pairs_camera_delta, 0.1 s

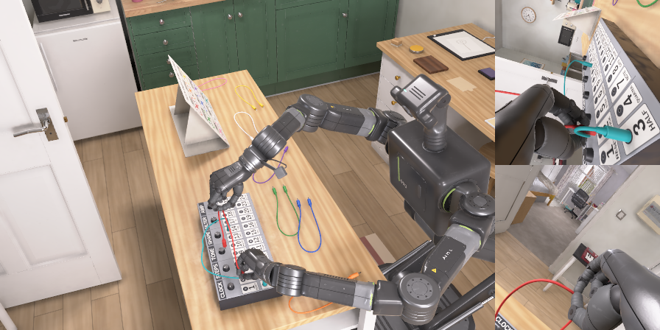R -71 121 1275, -24 84 48, -85 6 -53, 0, tips 17 40 107, 19 51 108, 7 45 63, -11 43 56, -22 42 51. L -15 315 1398, -57 55 61, 26 82 -50, 0, tips 13 -39 124, 26 -57 127, 6 -49 124, -10 -43 56, -22 -42 51. Base. Camera 1213, -6 -77 -63

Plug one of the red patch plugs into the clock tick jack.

R: position x=+0 y=+0 z=+0 grip=+1 thumb thumb_x=+3 thumb_y=+22 thumb_z=-16 index index_x=+5 index_y=-20 index_z=-16 middle middle_x=+0 middle_y=+0 middle_z=+0 ring ring_x=+0 ring_y=+0 ring_z=+0 little little_x=+0 little_y=+0 little_z=+0 | L: position x=+0 y=+3 z=+2 rotation rx=-0.1 ry=+0.2 rz=-0.2 thumb thumb_x=+4 thumb_y=-13 thumb_z=-5 index index_x=-4 index_y=+12 index_z=-4 middle middle_x=+0 middle_y=+3 middle_z=-2 ring ring_x=+0 ring_y=+0 ring_z=-1 little little_x=+0 little_y=+0 little_z=+0 | base forward=+0 left=+0 turn_left=+0.0
